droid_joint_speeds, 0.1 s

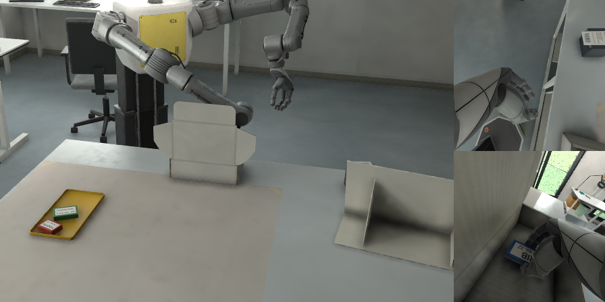R joints 85 13 -107 47 -81 99 8, 618 -82 34, 17 -18 -97, -70 -71 1, 40, tips 14 23 134, 25 80 135, 7 80 135, -11 80 131. L joints 91 75 -98 108 -95 61 -33, 592 251 200, 25 -58 -78, -12 -82 56, 24, tips 15 -30 134, 25 -71 136, 6 -71 135, -11 -71 131. Torso joints 846. Base. Camera 2143 -1066 975, -74 52 -44, 56 83 3

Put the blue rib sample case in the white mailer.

[-0.06, -0.05, -0.02, -0.09, -0.02, -0.04, -0.03, 0.76, 0.000, 0.000, 0.000, 0.000, 0.000, 0.000, 0.000, 0.000, 0.000, 0.000, 0.000, 0.000, 0.00, 0.00, 0.00, 0.00, 0.00, 0.00, 0.00, 0.77, 0.000, 0.000, 0.000, 0.000, 0.000, 0.000, 0.000, 0.000, 0.000, 0.000, 0.000, 0.000, 0.000, 0.000, 0.000, 0.00]
